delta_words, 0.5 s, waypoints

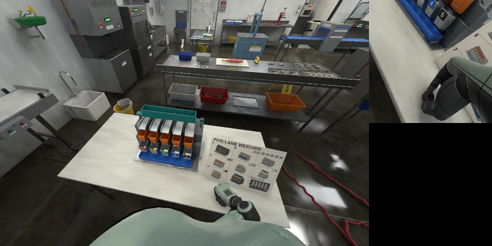R 207 862 213, 0 100 0, -33 0 95, 11, tips 19 35 148, 21 76 150, 8 53 81, -13 49 73. Base. Head -33 45. Camera 881, 0 71 71, 100 0 0

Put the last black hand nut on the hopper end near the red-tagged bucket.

R left 5 up 42 away 4 tipleft 1 close 11t501513497i501488497m500501495r500502495 B500500500 E499500
